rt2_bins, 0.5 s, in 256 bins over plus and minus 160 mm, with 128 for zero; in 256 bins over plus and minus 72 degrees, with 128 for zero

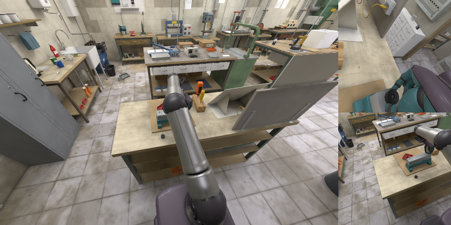R 622 -106 148, 0 0 -100, -73 -69 0, 17, tips 14 24 125, 15 67 126, 7 45 63, -10 43 56, -22 41 51. Base. Camera 24 138 708, 71 -14 -69, -19 -98 0

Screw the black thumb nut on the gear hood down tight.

0 128 128 134 128 127 216 187 129 124 128 128 133 128 127 127 136 128 126 132 128 126 132 128 128 128
